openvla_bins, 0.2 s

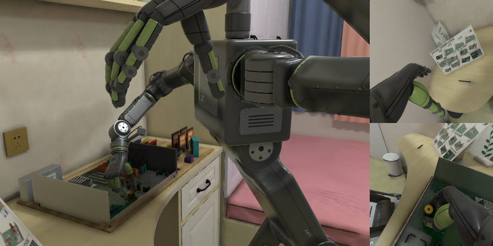R -185 233 1080, 40 91 13, -40 30 -87, 22, tips 15 21 124, 15 73 125, 6 43 74, -10 41 66, -21 40 59. L -18 -37 375, 0 97 26, 97 -7 23, 96, tips 15 12 123, 21 -106 124, 4 -106 125, -13 -107 122, -28 -104 102. Base. Camera 531, -1 -97 -25

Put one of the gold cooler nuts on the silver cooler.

129 128 128 139 161 145 58 128 128 128 128 128 128 128 128 128 128 128 128 128 127 129 128 128 128 128 128 128 255 128 128 128 128 128 128 128 128 128 128 128 128 128 128 128 128 128 128
